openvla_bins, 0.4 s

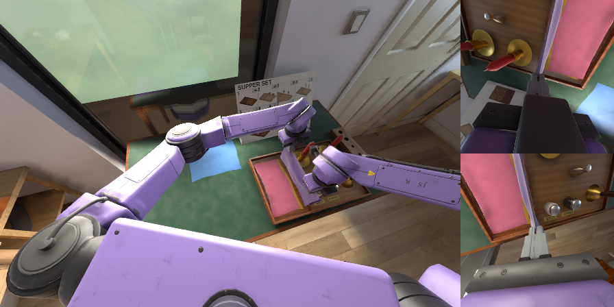R 297 125 544, 23 47 85, 94 -34 -6, 2. L 251 -22 636, 24 46 85, -94 34 7, 2. Base. Head 10 58. Camera 689, 0 -53 -85

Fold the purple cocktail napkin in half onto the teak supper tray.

129 129 130 128 129 128 8 129 129 130 129 129 127 8 128 128 128 128 128
